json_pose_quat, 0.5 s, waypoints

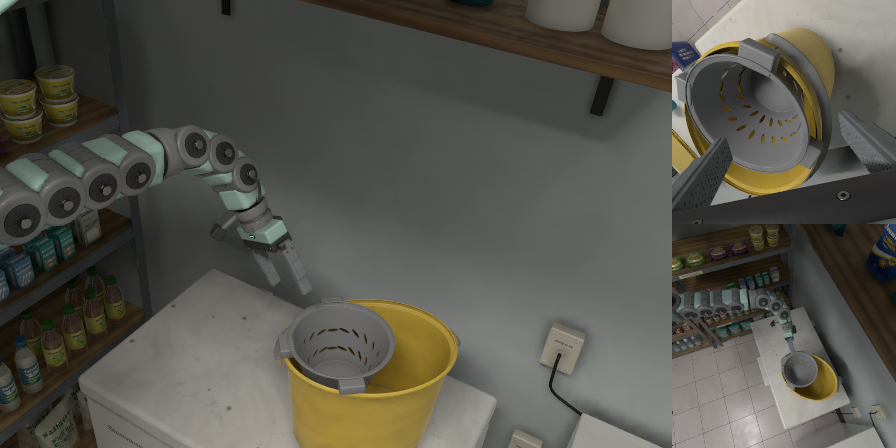R 749 -89 376, 8 -47 -88, 30 85 -43, 105. Base. Camera -119 -631 1245, 73 37 -57, 50 -86 7
{"arm": {"position": [0.749, -0.089, 0.376], "rotation": [0.074, 0.138, 0.959, -0.237], "gripper": 0.105}, "base": [0.000, 0.000, 0.000]}

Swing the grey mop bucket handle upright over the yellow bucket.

{"arm": {"position": [0.751, -0.089, 0.377]}, "base": [0.049, -0.020, 0.000]}
